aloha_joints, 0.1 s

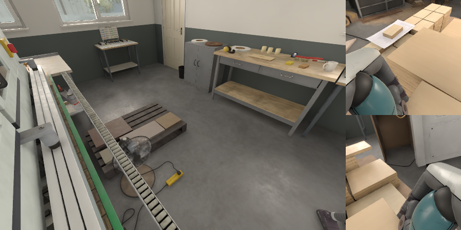R joints 48 28 -57 100 -25 -79 144, 678 -96 515, 60 28 -75, 41 -91 -1, 0, tips 30 55 100, 25 62 154, 9 54 93. L joints 74 51 -70 80 31 -36 97, 816 345 522, 17 -43 -88, -80 -58 13, 0, tips 30 -55 100, 24 -69 156, 9 -55 93. Torso joints 354. Base. Camera 587 -1326 1518, -79 -12 -61, -14 99 -2
[1.285, 0.881, -1.225, 1.398, 0.542, -0.632, 1.700, 0.00, 0.030, -0.055, 0.100, 0.024, -0.069, 0.156, 0.009, -0.055, 0.093, 0.832, 0.482, -1.003, 1.744, -0.441, -1.372, 2.508, 0.00, 0.030, 0.055, 0.100, 0.025, 0.062, 0.154, 0.009, 0.054, 0.093, 0.354, 0.000, 0.000, 0.000]

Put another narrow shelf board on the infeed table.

[1.278, 0.883, -1.209, 1.496, 0.520, -0.707, 1.759, 0.00, 0.030, -0.055, 0.100, 0.032, -0.030, 0.138, 0.009, -0.055, 0.093, 0.848, 0.536, -0.996, 1.801, -0.400, -1.333, 2.479, 0.00, 0.030, 0.055, 0.100, 0.031, 0.032, 0.140, 0.009, 0.054, 0.093, 0.354, 0.000, 0.000, 0.000]
